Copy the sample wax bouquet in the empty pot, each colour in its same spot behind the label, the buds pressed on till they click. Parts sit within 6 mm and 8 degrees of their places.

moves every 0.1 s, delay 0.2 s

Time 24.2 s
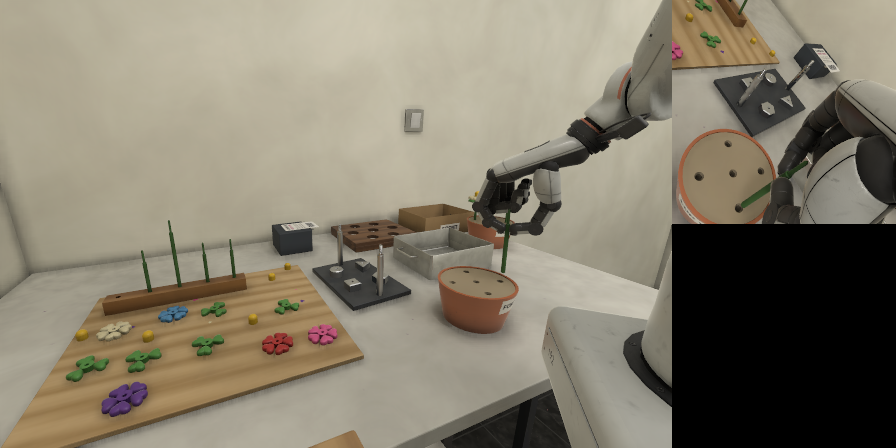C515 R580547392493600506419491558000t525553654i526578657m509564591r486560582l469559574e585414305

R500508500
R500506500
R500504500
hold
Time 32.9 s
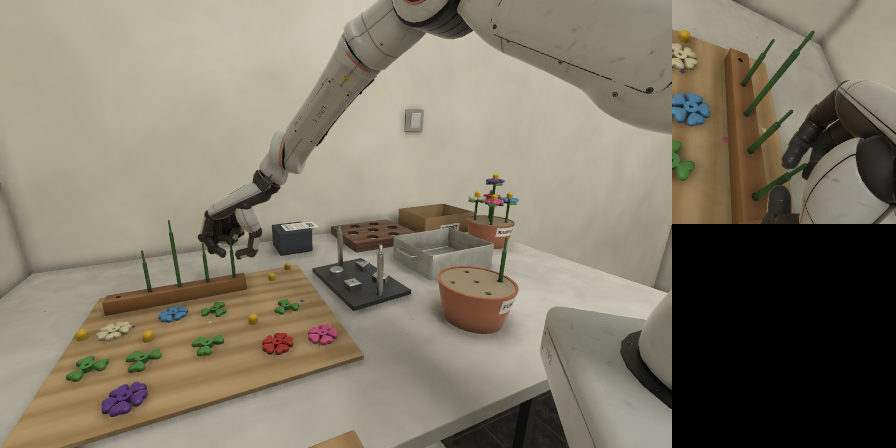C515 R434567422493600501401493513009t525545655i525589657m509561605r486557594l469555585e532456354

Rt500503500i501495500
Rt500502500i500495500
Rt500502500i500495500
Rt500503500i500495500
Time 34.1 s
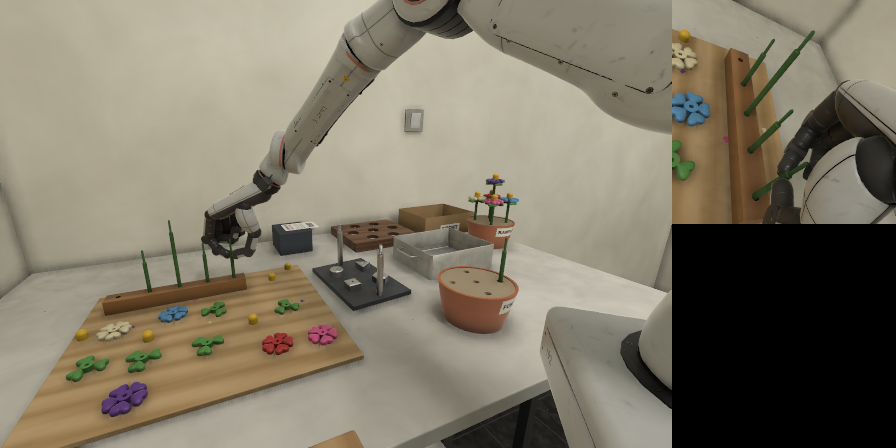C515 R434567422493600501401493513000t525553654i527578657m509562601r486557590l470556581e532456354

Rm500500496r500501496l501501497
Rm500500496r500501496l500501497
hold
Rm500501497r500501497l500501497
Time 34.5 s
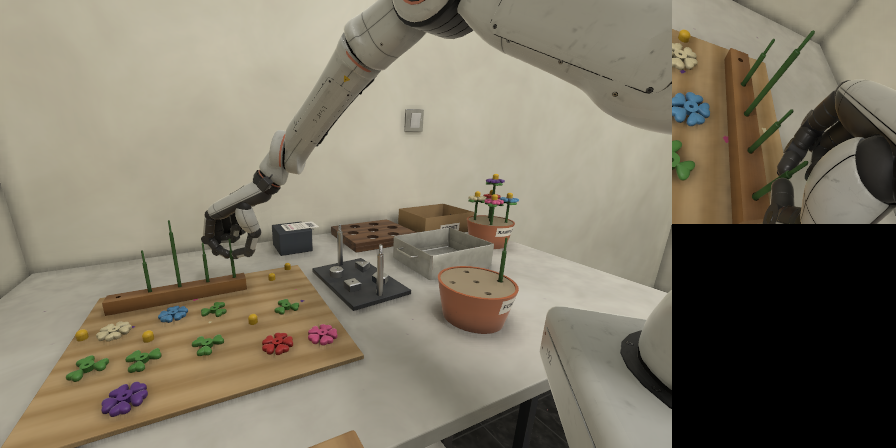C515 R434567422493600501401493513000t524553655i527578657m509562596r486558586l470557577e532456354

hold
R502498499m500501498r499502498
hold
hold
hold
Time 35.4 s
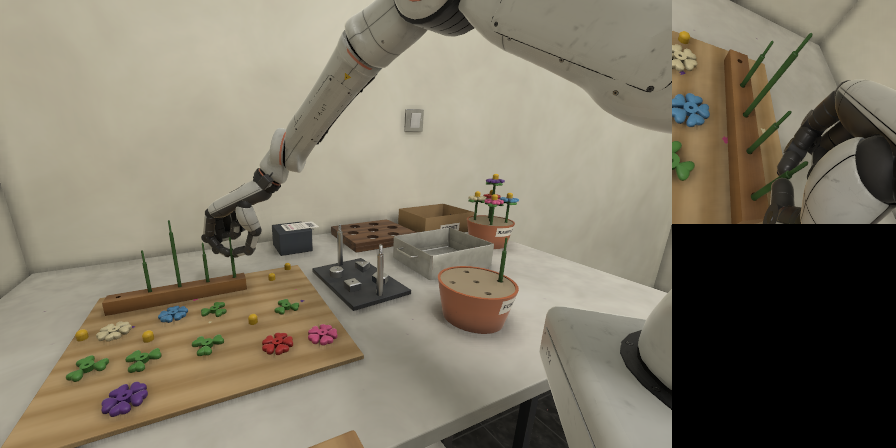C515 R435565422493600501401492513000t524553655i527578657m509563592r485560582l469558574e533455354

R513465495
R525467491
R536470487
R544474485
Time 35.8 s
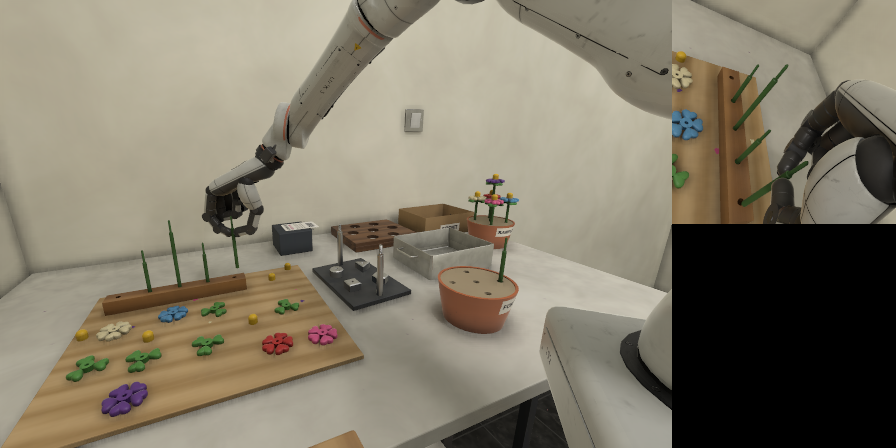C515 R439552420492600501401492513000t524553655i527578657m509563592r485560582l469558574e537448350

R549482483
R552489482
R553494481
R553496481
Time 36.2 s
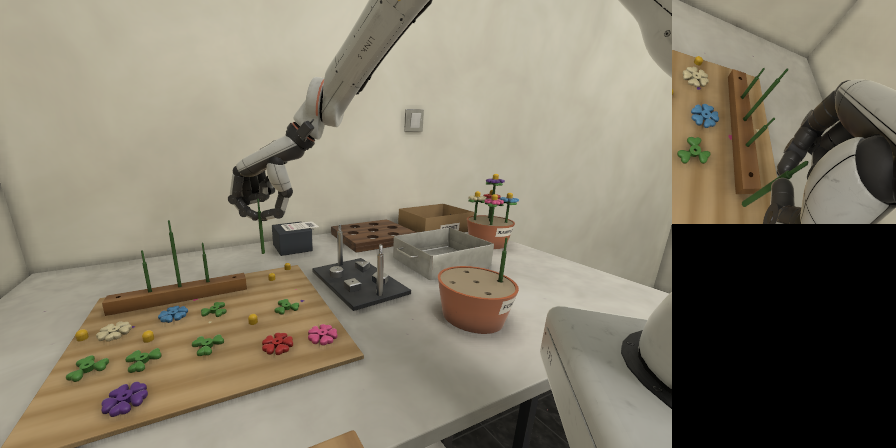C515 R458542415491600502401491513000t524553655i527578657m509563592r485560582l469558574e549433342

R553498481
R553500482499500498500
R553500482
R553500481498500499500
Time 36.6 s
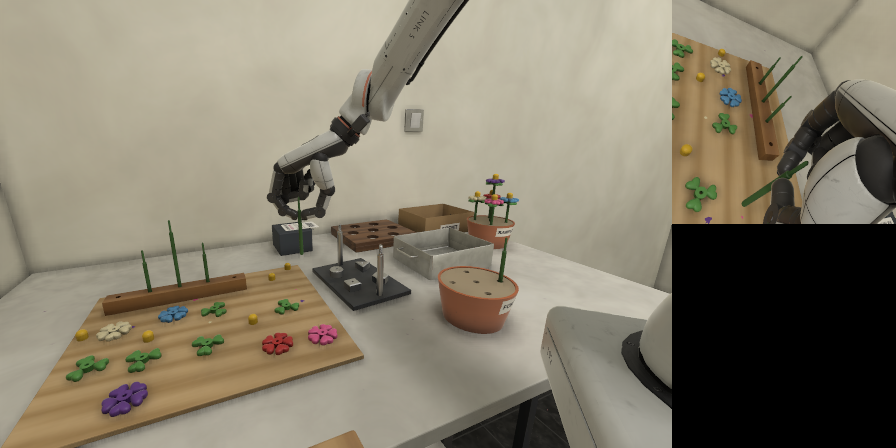C515 R481540407491600502401491513000t524553655i527578657m509563592r485560582l469558574e561424332

R553500481
R553501481498500498500
R553501482t502504498i500496498
R553501482
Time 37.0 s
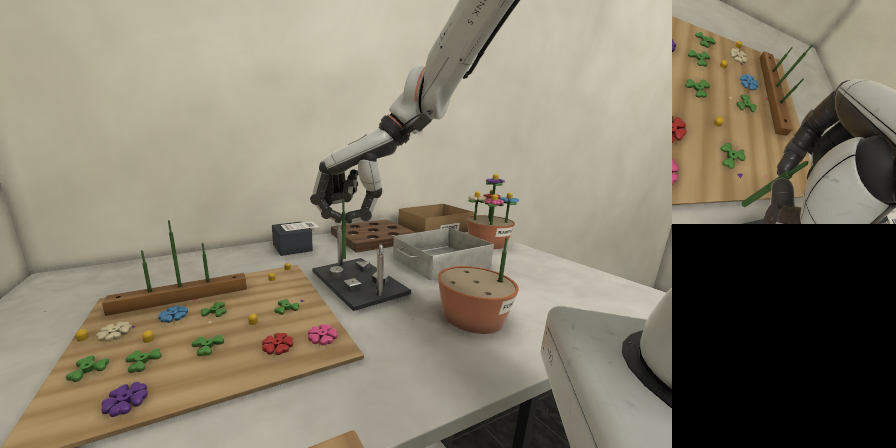C515 R504540400491600502401490514000t524553655i527578657m509563592r485560582l469558574e571418323

R552500482
R552500482499500498500
R552501482
R552501482
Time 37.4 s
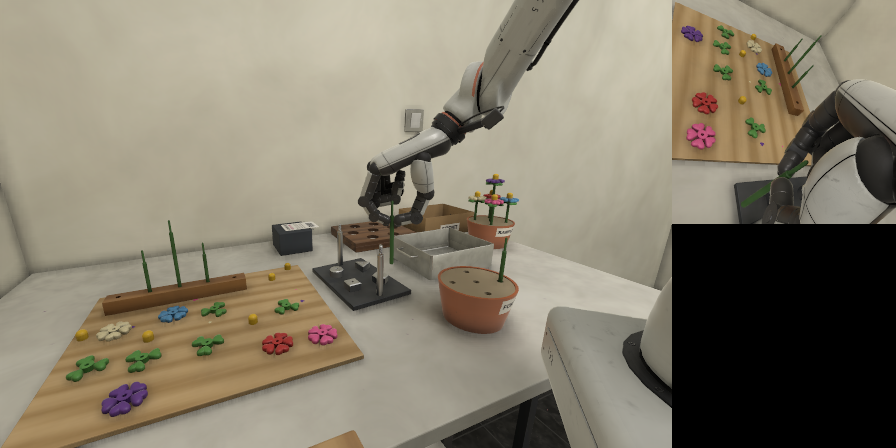C515 R527540393491600502401491514000t526553654i526578657m509563592r485560582l469558574e578416314

R552501482498500498500
R552501482
R548501483
R543501485498500498500
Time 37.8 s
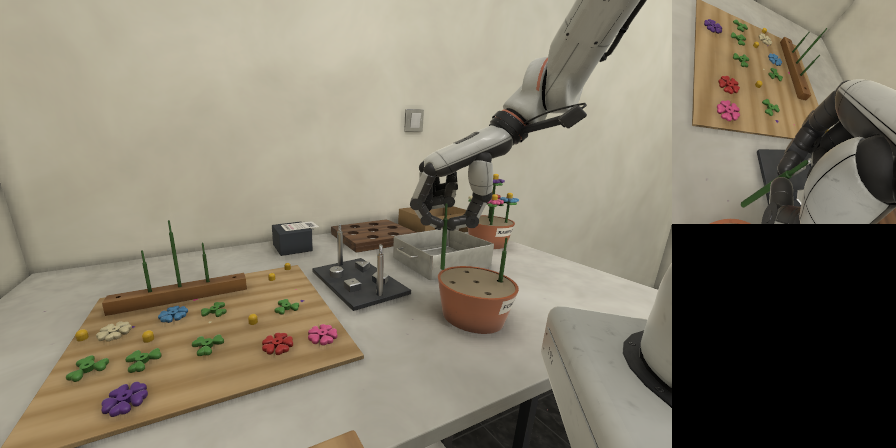C515 R553540385491600503402491515000t526553654i526578657m509563591r485560582l469558574e582414304

R532501489
R520501493
R509501497
hold
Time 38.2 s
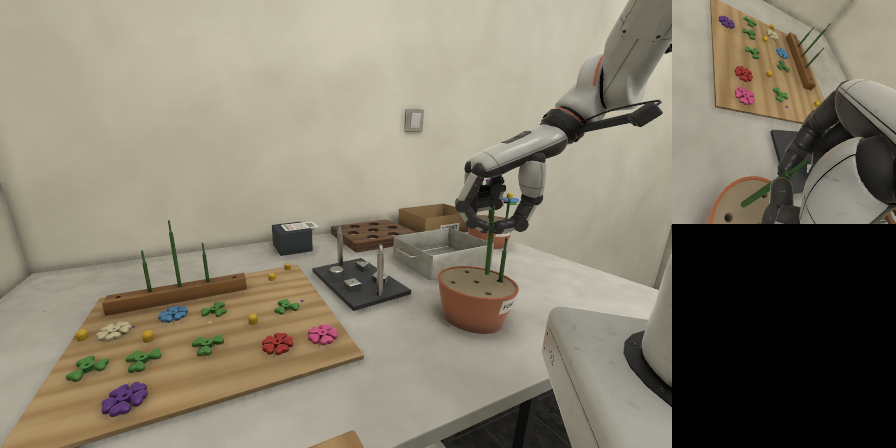C515 R567540380491600503402491516000t526553654i526578657m509563591r485560582l469558574e583414303

hold
hold
hold
hold
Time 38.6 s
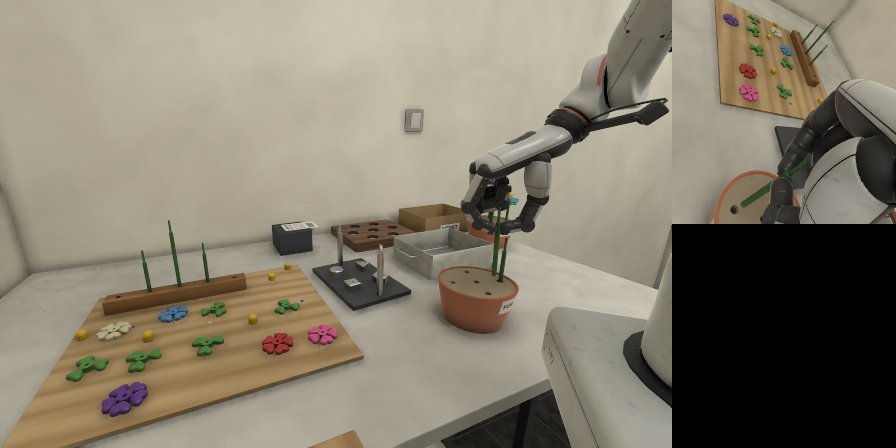C515 R568541380492600501401492515000t526553654i526578657m509563591r485560582l469558574e583414303

hold
R499500500t500504499
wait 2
R500500500
hold
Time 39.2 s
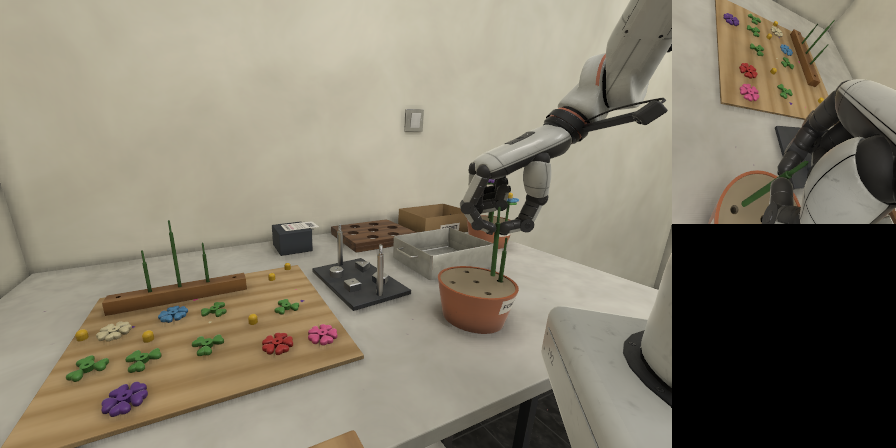C515 R568541380493600501401493515000t525553655i526578657m509563591r485560582l469558574e583414303

R500502500500500501500
R500506500501500501500
R500512500501500502500
R501517499501500502500
R501516499
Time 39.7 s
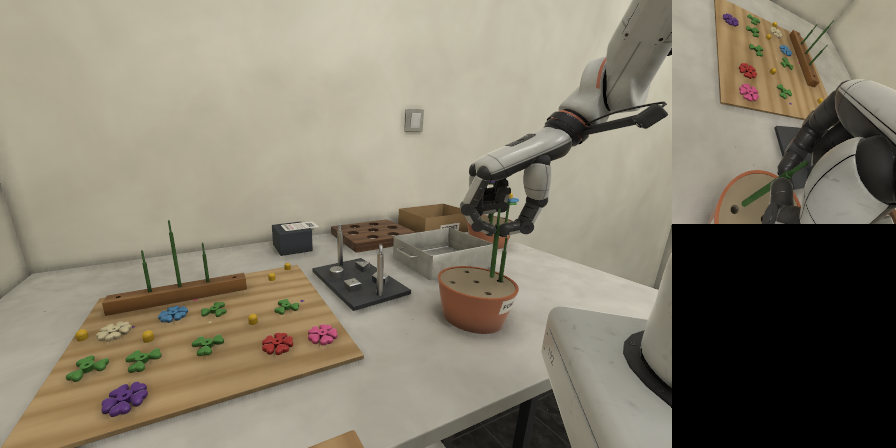C515 R568542380492600502402492515000t525553655i526578657m509563591r485560582l469558574e584414305

R500512499
R499509500501500500500
R500508500
R500505500
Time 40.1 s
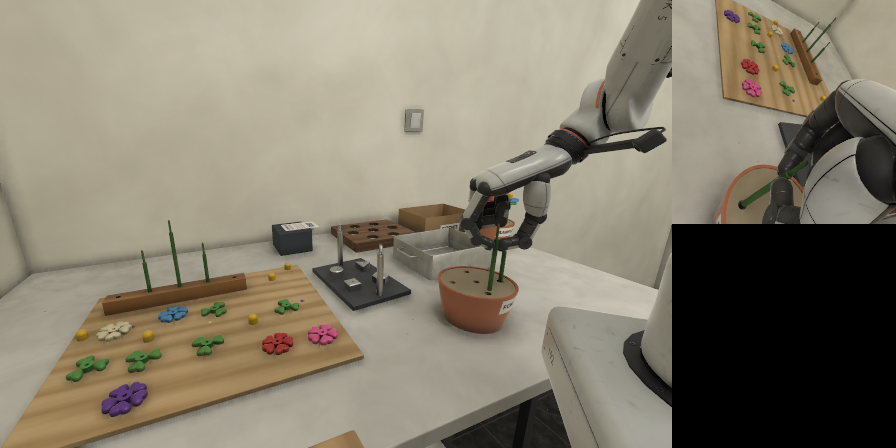C515 R568549380490599502402489515000t525553655i526578657m509563591r485560582l469558574e586415311

hold
hold
hold
R500503499
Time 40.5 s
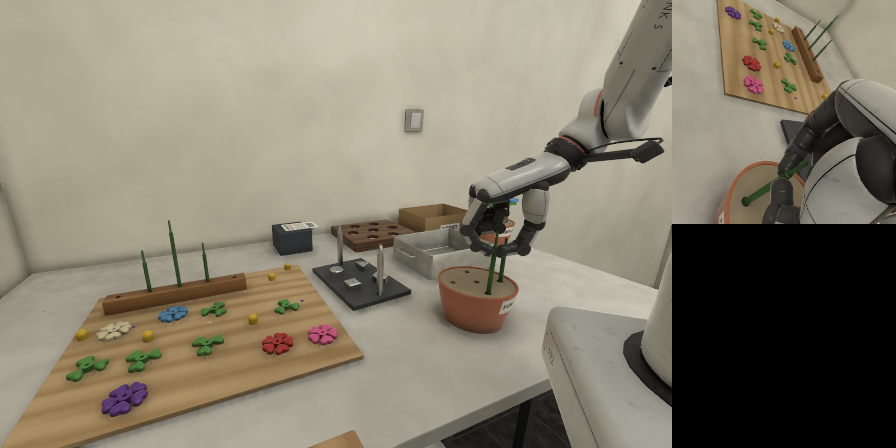C515 R568551380490599503402489515000t525553655i526578657m509563591r485560582l469558574e587415313

R500508499
R499512499
R499514500
R500512500
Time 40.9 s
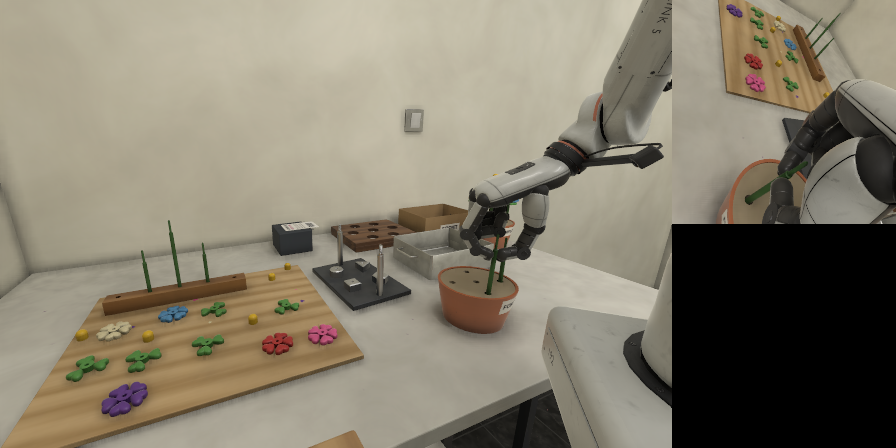C515 R569554380490599503402489515000t525553655i526578657m509563591r485560582l469558574e587416314

R500508500t500503499
Rt500501500i500499500
Rt500499500i500501500
Rt500499500i500501500
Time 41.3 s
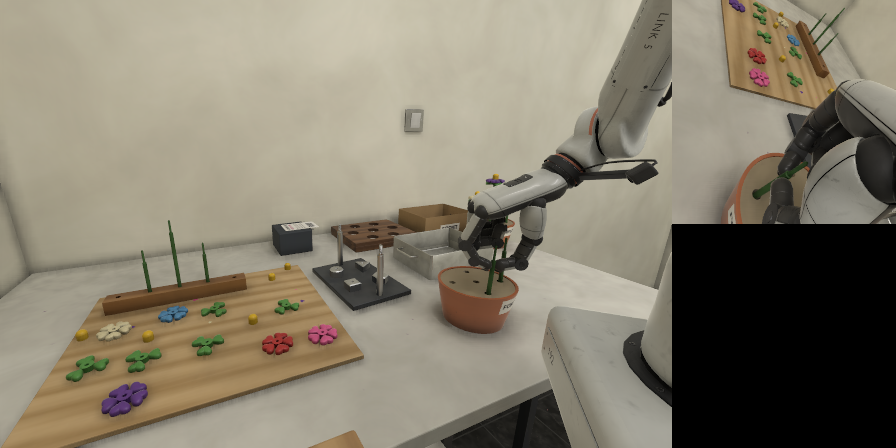C515 R568558380489599503402489515000t525553655i526578657m509563591r485560582l469558574e589417319

R500500499t500498499i500502499
Rt500497500i499502500
Rt500494500i499507500m500500502r500499502l500499502
Rt500494500i499509500m500500503r500500504
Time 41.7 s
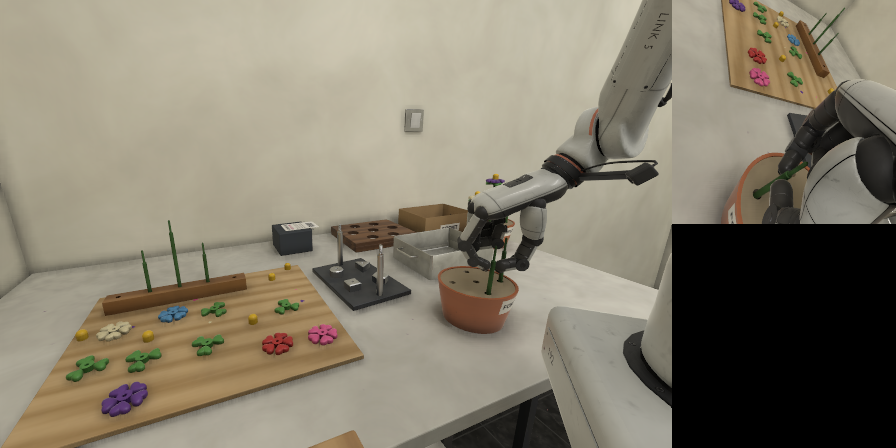C515 R568558380490599503402489515000t525551655i526580657m509563591r485560582l469558574e589417319

Rm500496506r500499505l501496505
Rm500499510r500500505l501498507
Rm500500509r500500505
Rm500502507r500500503l500501504
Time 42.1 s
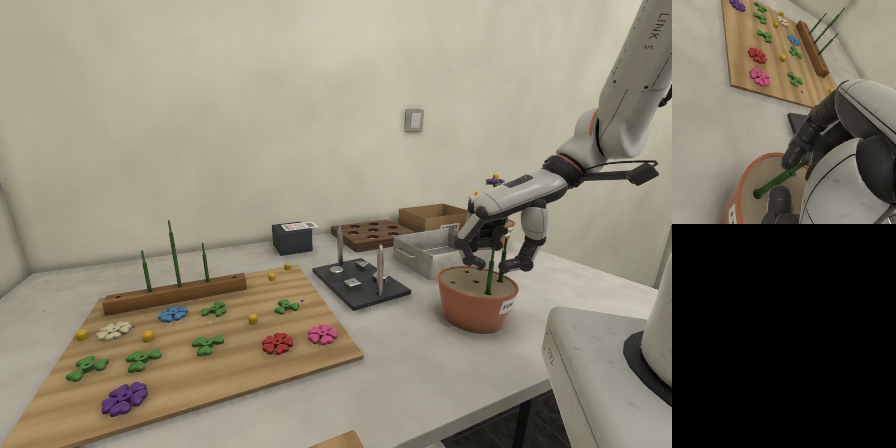C515 R568558380490599503402489515008t525545655i525589657m509560596r486559586l470555578e589417319

Ri500499500r500500503l501500503
hold
Rr500499502
hold
Rr500499501
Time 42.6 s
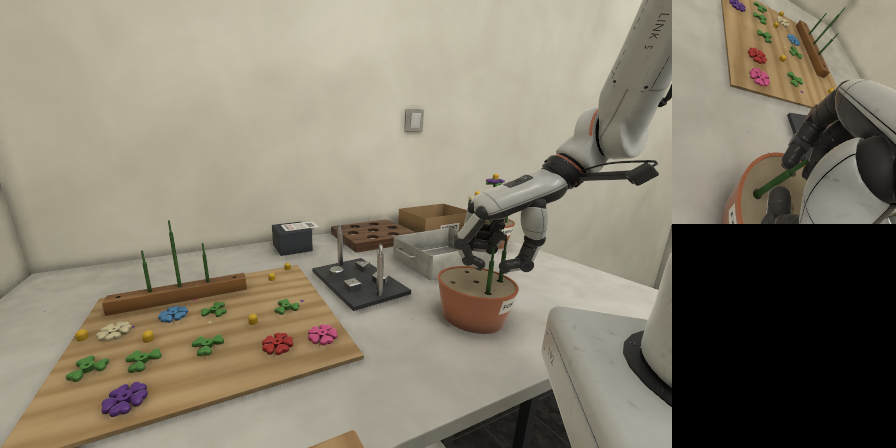C515 R568558380490599503402489515009t525544655i525589657m509562605r486558592l470555584e589417319

R499498500r500499501
R499493500r500499501
R500486500
R500474499
R496466500
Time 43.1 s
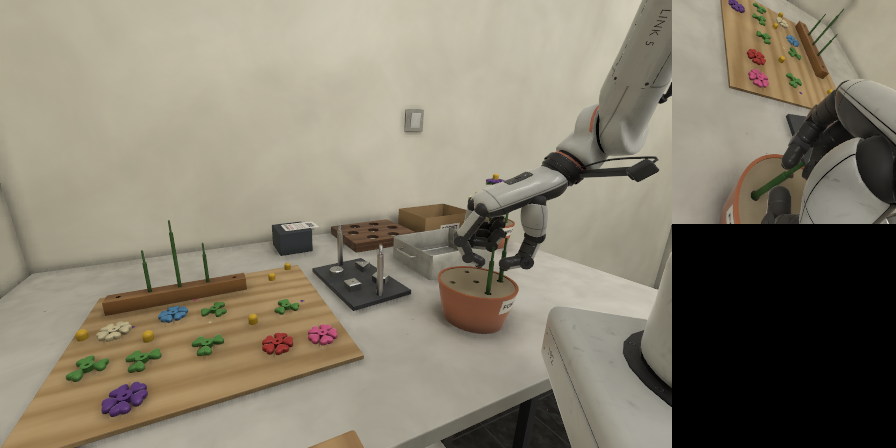C515 R568556380490599503402489515009t525544655i525589657m509562605r486557594l470555584e588417318

R481470505
R465481510
R454491514
R449497515
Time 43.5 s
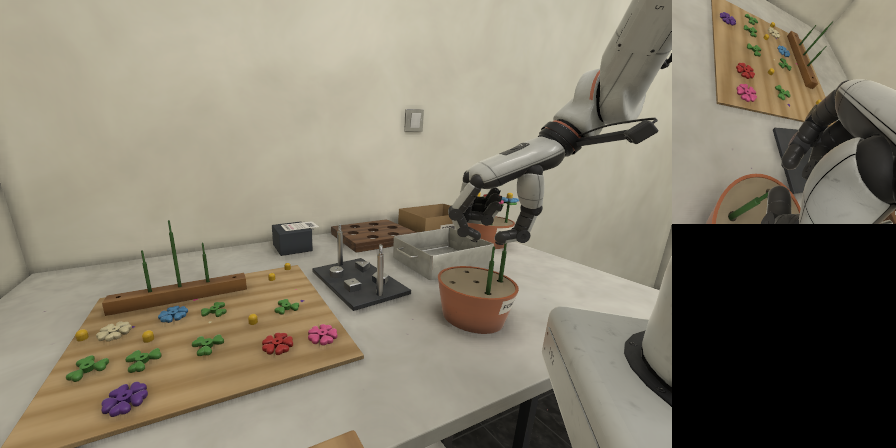C515 R563544382490599503402490515009t525544655i525589657m509562605r486557594l470555585e584414307

R447499514500500501500
R448499514
R448500514501500501500
R447500515
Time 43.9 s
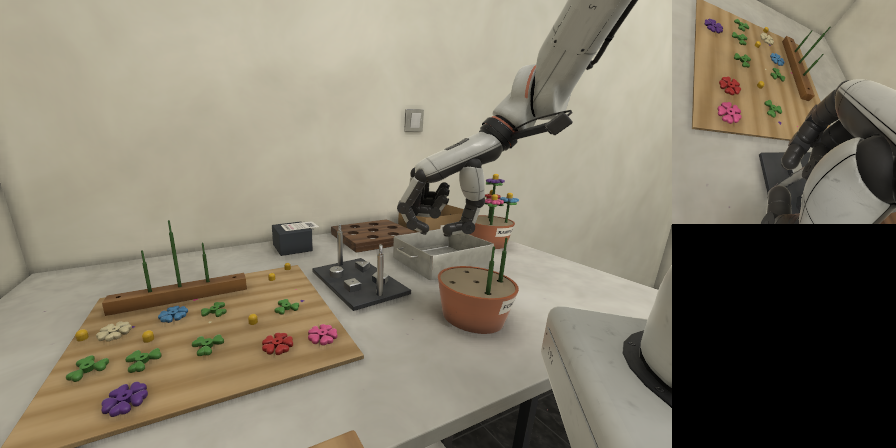C515 R541543387492600501401491515009t525544655i525589657m509562605r486557594l470555585e582415308

R448499514
R448499514501500502500
R448499514
R448499514
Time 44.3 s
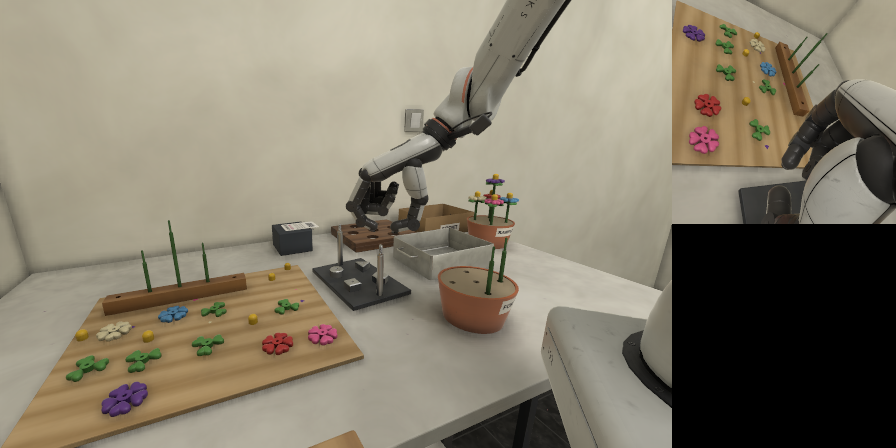C515 R518543393492600501401492515009t525544655i525589657m509562605r486557594l470555585e577416315

R449499514
R448499514
R448499514501500501500
R448499515
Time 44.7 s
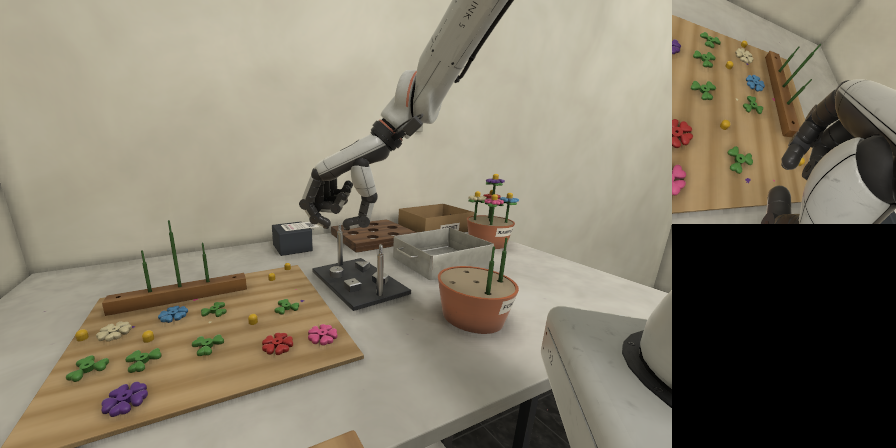C515 R495543399492600501401492514009t525544655i525589657m509562605r486557594l470555585e570419324

R448500514
R448500514
R448499514
R449499514501499502500
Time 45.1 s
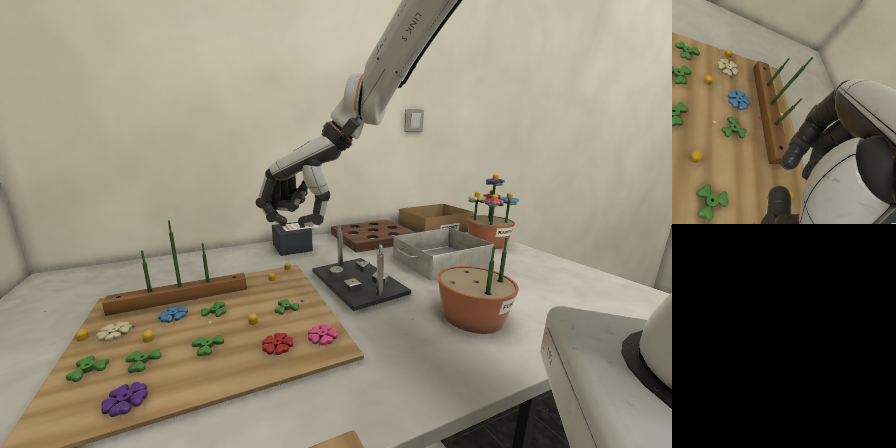C515 R472543405493600500401493514009t525544655i525589657m509562605r486557594l470555585e559424332

R448500514
R448501515501500501500
R448502515
R449503514
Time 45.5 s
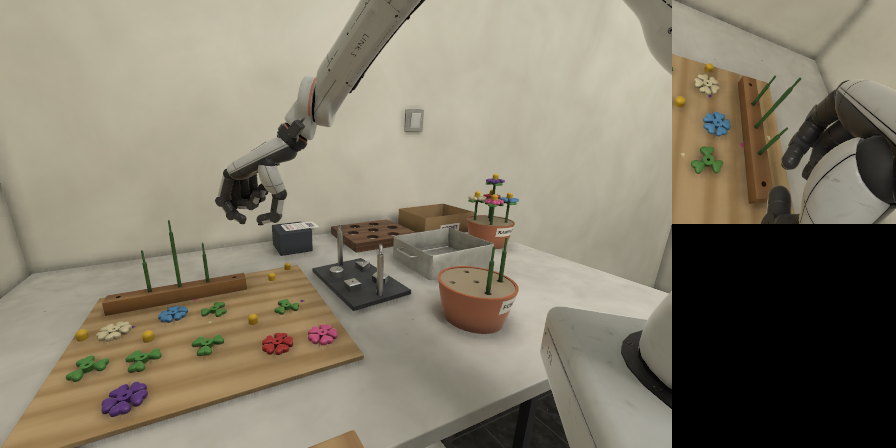C515 R449543411493600500401493513009t525544655i525589657m509562605r486557594l470555585e547433340

R453506512
R459509511
R471509507
R483507504
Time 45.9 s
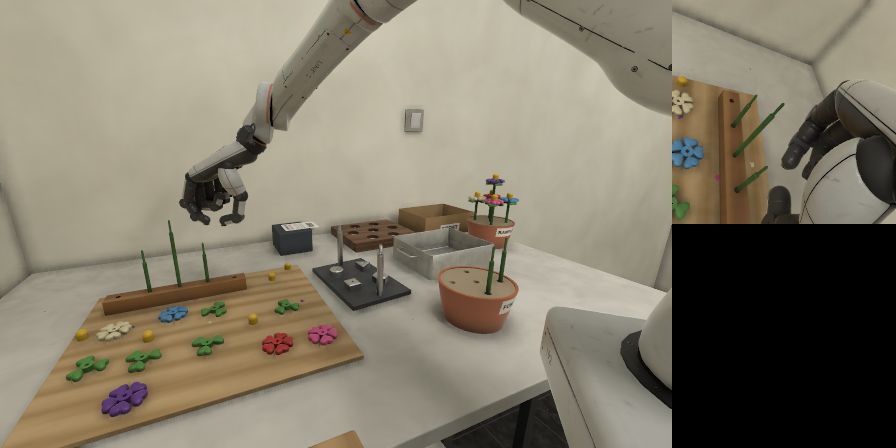C515 R428546416494600500401494513009t525544655i525589657m509562605r486557594l470555585e534446347

R493503502
hold
R501499500501500501500
hold
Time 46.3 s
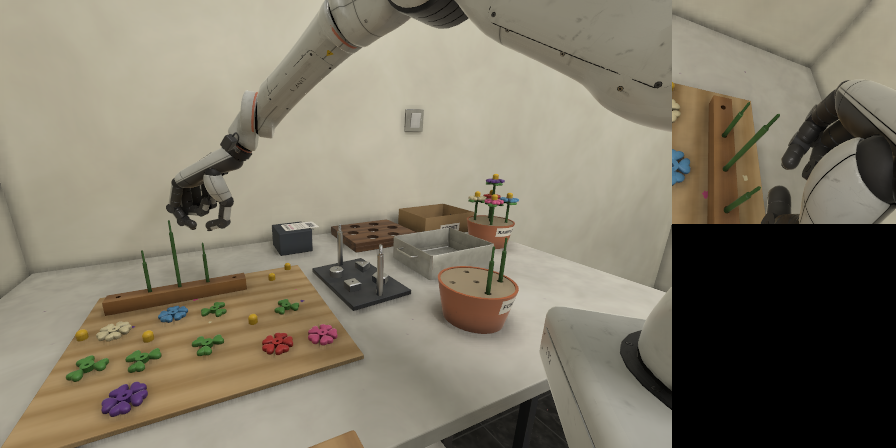C515 R421548418493600501401493513009t525544655i525589657m509562605r486557594l470555585e529454349

R500500499
R500505497
R500512495
R501521495
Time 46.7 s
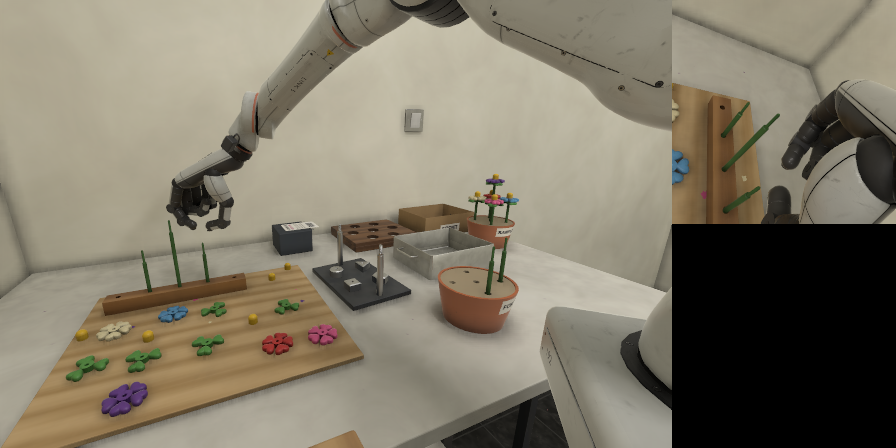C515 R421549418492600501401492513009t525544655i525589657m509562605r486557594l470555585e529454349

R501527496
R501530497
R500528498
R501520499
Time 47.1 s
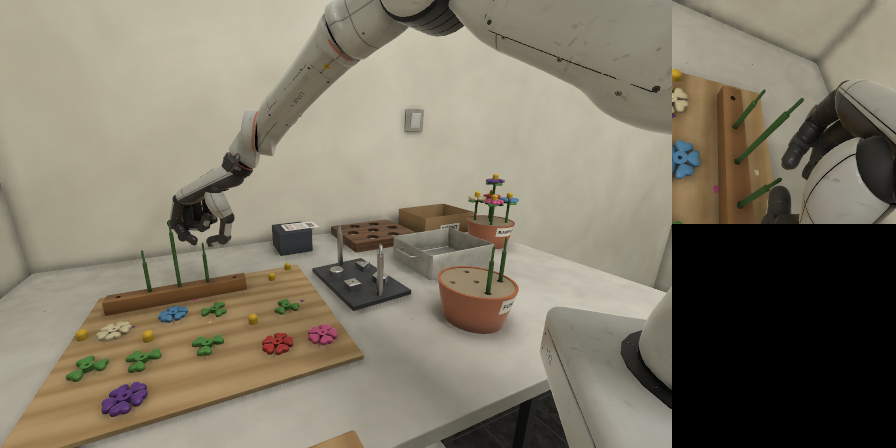C515 R421559416493600501401493513009t525544655i525589657m509562605r486557594l470555585e528456350

R501513499
R501505500
hold
hold
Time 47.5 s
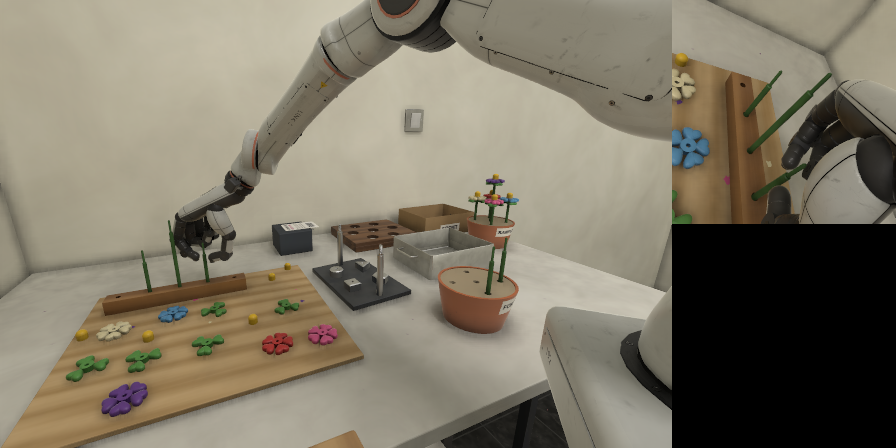C515 R421567416493600501401493513009t525544655i525589657m509562605r486557594l470555585e526460352

Rt499503500i500497500
Rt500505500i501494500
hold
Rt500503500i501494499
Rt499502500i500494499
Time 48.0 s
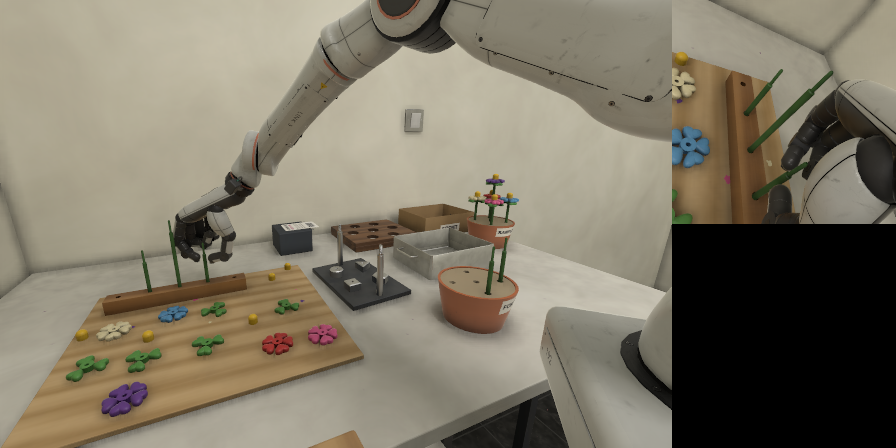C515 R421567416492600501401492513006t524547655i525586657m509562605r486557594l470555585e526461352

Rt499502500i500495500
Rt500503500i500495500
Rt500504500i500495500
Rt501500500i500498500
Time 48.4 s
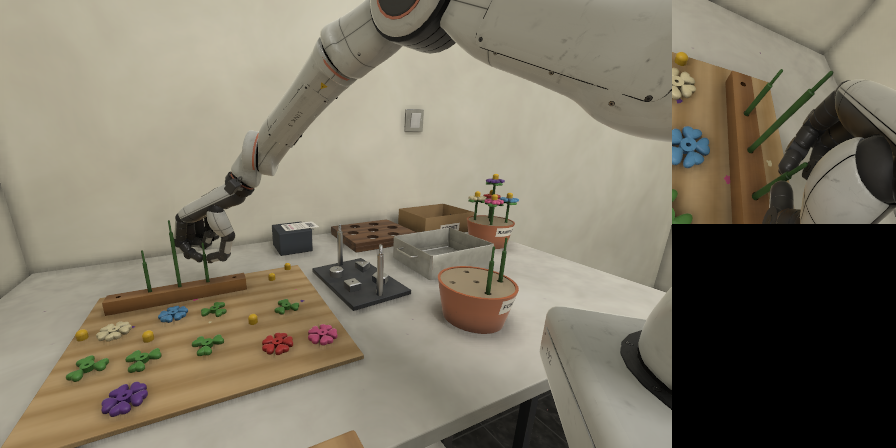C515 R421567416492600501401492513000t524551655i526578657m509562605r486557594l470555585e526460352

Rt500501498i500498498m500500499r500500499l500500499
Rt501503498i501497497m500500496r500500496l500500497
Rm500500495l501500496
Rt501504499i501497499m500500495r500500496l501501496
Rt500504499m500500495r500500496l501501496
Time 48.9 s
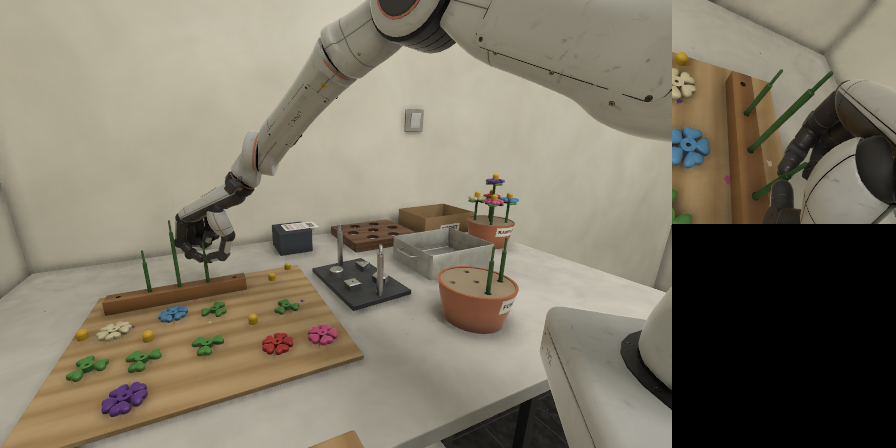C515 R421567416492600501401492513000t524551654i526577656m509562604r486557592l470555583e526460352

Rm500500496r500501496l501501496
Rm500500496r500501496
Ri500496498m500500496r500501496l500501497
R501498499
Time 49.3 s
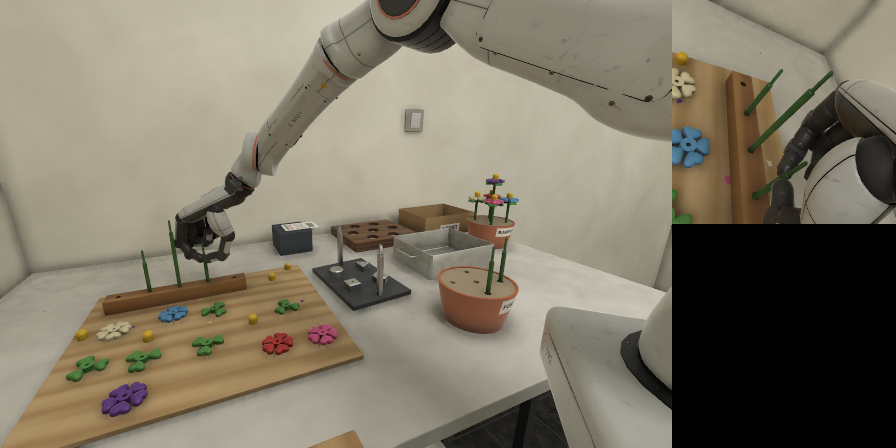C515 R421567416492600501401492513000t524552654i527577657m509562597r486557587l470556578e526460352

R502498499m500501497r499501497l500501498
hold
R501499499r499502499l500501499
hold
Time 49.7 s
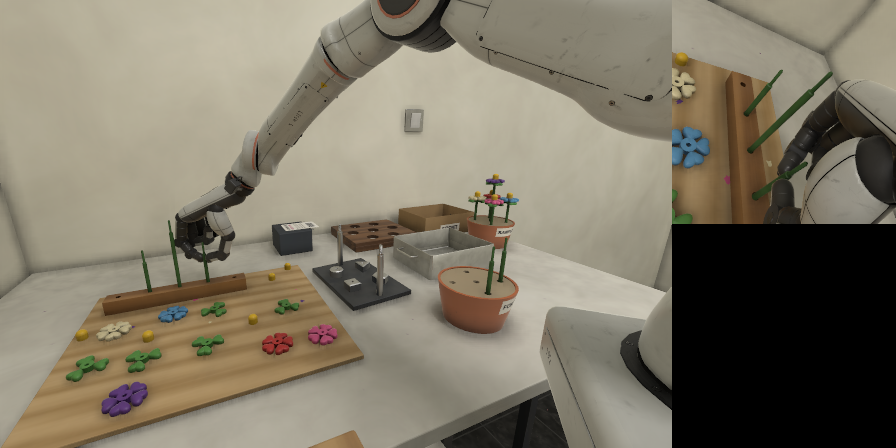C515 R421567416492600501401492513000t524552654i526577657m509562593r486558583l470557575e526460352

hold
R501493499
R501485499
R501475499
R503469499
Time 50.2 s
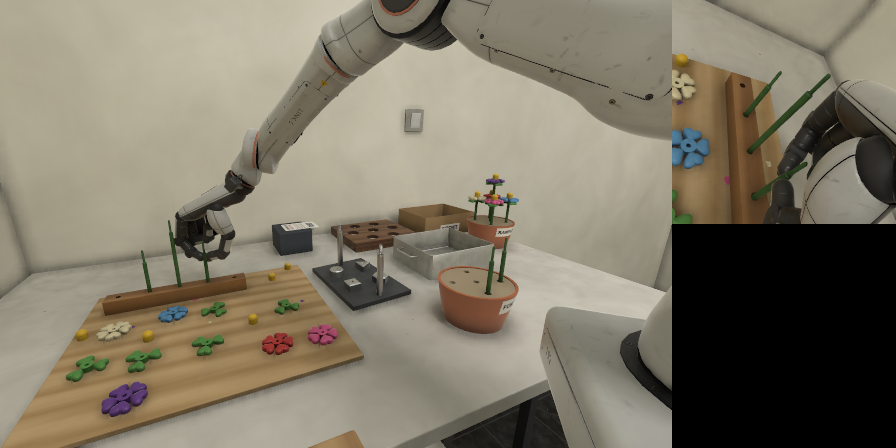C515 R421565416492600501401492513000t524552654i526577657m509563592r485560582l469558574e526460351

R512466498
R523466497
R533466497
R539467496499499499500
